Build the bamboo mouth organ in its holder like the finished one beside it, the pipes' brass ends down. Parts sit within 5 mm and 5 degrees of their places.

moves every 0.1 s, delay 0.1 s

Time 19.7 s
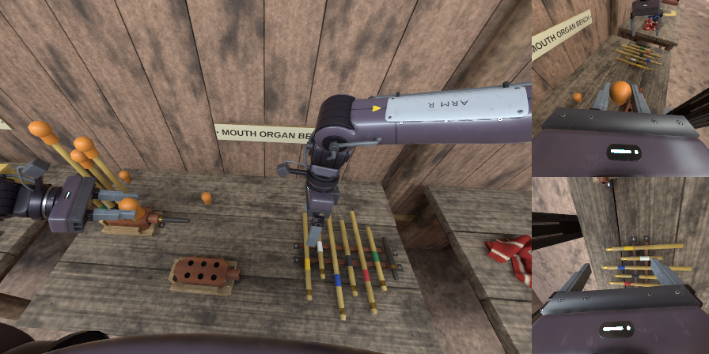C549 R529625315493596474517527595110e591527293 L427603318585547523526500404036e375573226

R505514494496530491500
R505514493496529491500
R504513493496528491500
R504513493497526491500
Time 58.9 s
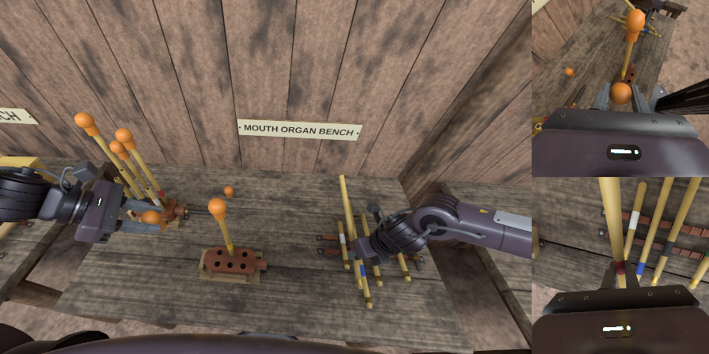C549 R565659309480597516596516523014e628556256 L442605310570569518526500403036e374572227

R453489506516492506500e497504507
R452490506516493506500e496506511
R452490505516493507500e495509511
R453488504515493507500e494511512
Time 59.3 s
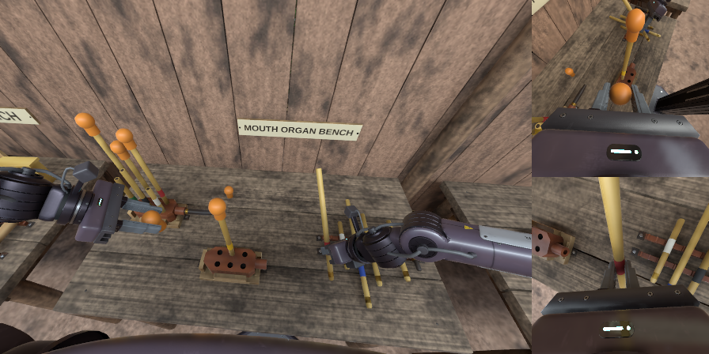C549 R544655313469588535591517537014e627558258 L442606310570569518526500403036e374572227

R454487503515493507500e492512514
R454486501516492507500e490514515
R455486499517492506500e489516516
R456485498516493506500
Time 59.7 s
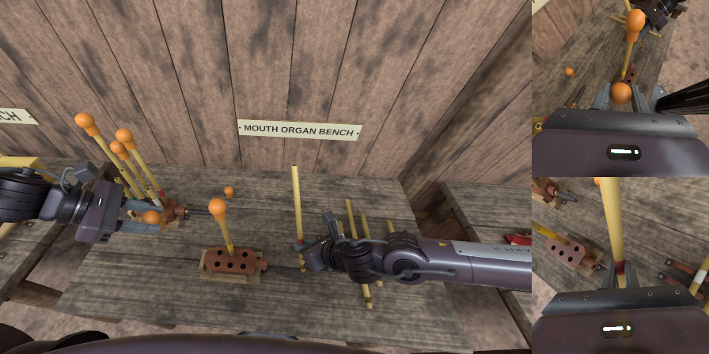C549 R523649314456575550584515551014e624563264 L442605310570569518526500403036e374572227

R456484496516493507500
R457483494516493507500
R458482493517493506500
R459482493517493506500e476533513
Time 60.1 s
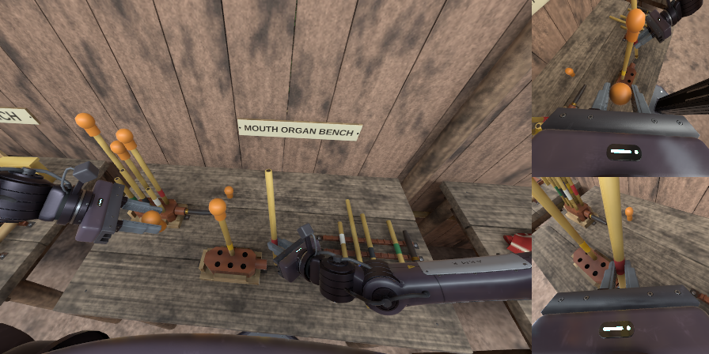C549 R504642313444557561577509563014e617573272 L442606310570569518526500403036e374572227

R460484494515493506500e475532510
R466492499512495505500e474526511
R473501503508497504500
R482508505504498502500
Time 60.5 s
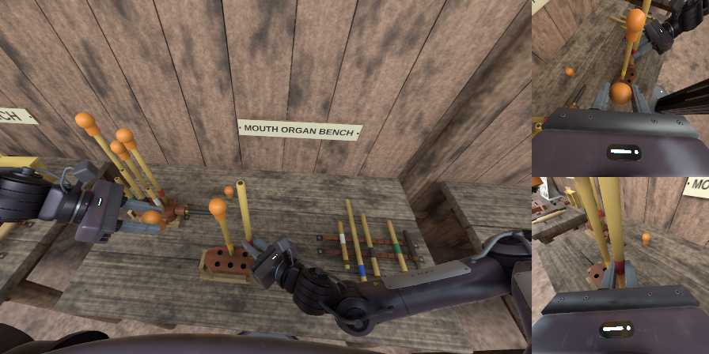C549 R487638312435540565571501570014e606586277 L442605310570569519526500403036e374572227

R491509506
R497505503
hold
hold
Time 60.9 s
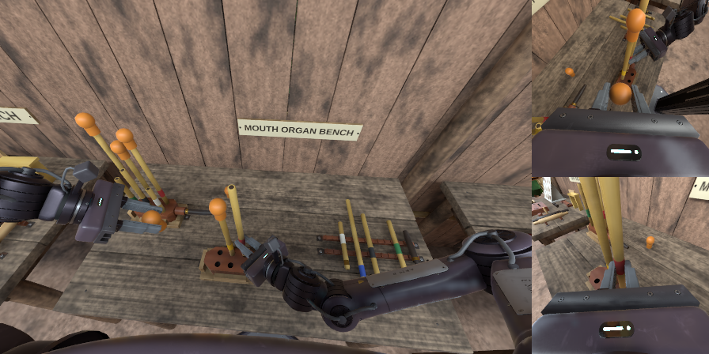C549 R483641314434538565570500571014e601590279 L442605310570569518526500403036e374572227

hold
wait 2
R502500499
hold
R502499499
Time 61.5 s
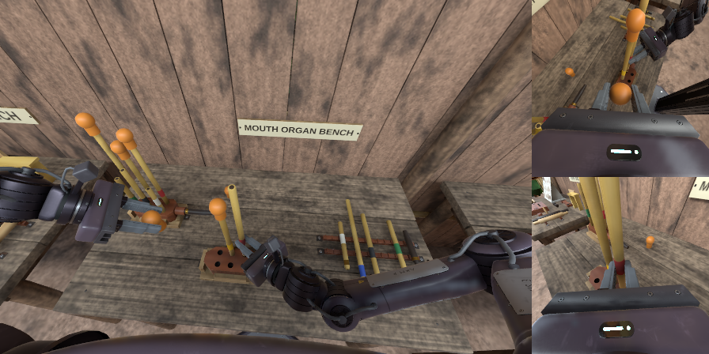C549 R484641314434538565570500571014e601590279 L442605310570569518526500403036e374572227

hold
hold
hold
R500502500
R500505500501501500500
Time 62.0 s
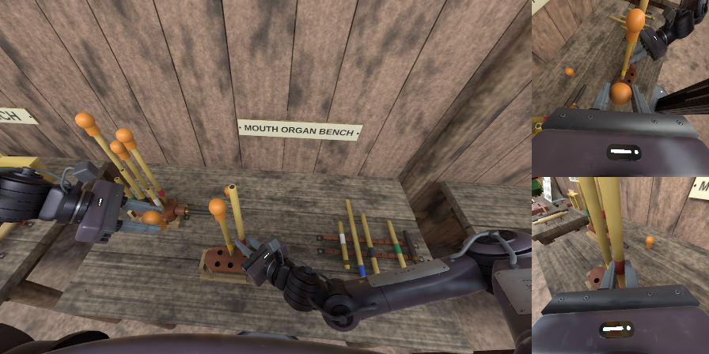C549 R484641314434538565570500571014e601589279 L442605310570569518526500403036e374572227

R500507500
R501509499
R501510499
R501512498
